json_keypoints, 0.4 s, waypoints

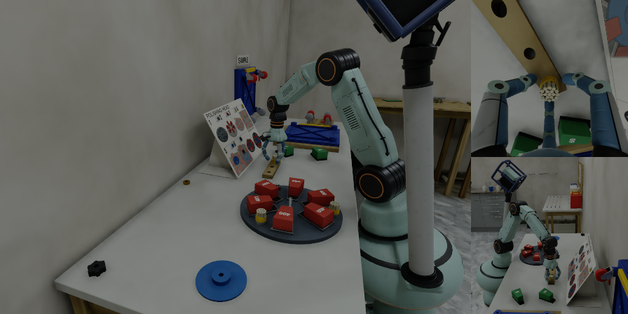R 365 -298 36, 0 0 -100, 50 -87 0, 47, tips 0 -31 147, 28 16 146, -27 15 146. Base. Camera 152 868 499, 31 -88 -36, -94 -33 0
{"arm": {"points": [365.1, -298.0, 155.9, 347.9, -268.8, 36.0, 381.4, -327.0, 35.8], "thumb": [0.0, -31.4, 146.8], "index": [27.6, 16.0, 146.1], "middle": [-27.4, 15.4, 146.4]}, "base": [0.0, 0.0, 0.000]}

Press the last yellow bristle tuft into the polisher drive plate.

{"arm": {"points": [364.9, -297.9, 153.6, 351.3, -274.7, 33.7, 378.0, -321.2, 33.6], "thumb": [0.0, -19.4, 146.8], "index": [18.7, 11.0, 147.1], "middle": [-17.4, 10.4, 147.4]}, "base": [-0.1, 0.2, 0.000]}
